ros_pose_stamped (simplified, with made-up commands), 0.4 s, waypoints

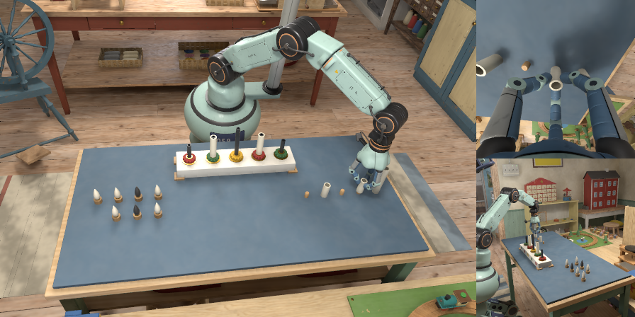R 465 375 68, 0 0 -100, 35 94 0, 16, tips 0 -15 146, 14 8 146, -14 8 145. Base. Camera 1191 -202 913, -71 16 -69, 16 99 6
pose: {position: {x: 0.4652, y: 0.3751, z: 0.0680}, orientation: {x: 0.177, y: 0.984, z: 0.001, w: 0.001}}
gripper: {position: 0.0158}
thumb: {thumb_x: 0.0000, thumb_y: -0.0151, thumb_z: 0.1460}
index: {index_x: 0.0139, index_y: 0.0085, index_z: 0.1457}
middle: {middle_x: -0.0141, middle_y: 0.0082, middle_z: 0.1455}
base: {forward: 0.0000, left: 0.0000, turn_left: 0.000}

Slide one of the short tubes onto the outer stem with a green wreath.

pose: {position: {x: 0.4437, y: 0.3389, z: 0.1248}, orientation: {x: 0.195, y: 0.981, z: 0.005, w: 0.003}}
gripper: {position: 0.0009}
thumb: {thumb_x: 0.0000, thumb_y: -0.0054, thumb_z: 0.1417}
index: {index_x: 0.0019, index_y: 0.0013, index_z: 0.1395}
middle: {middle_x: -0.0019, middle_y: 0.0014, middle_z: 0.1393}
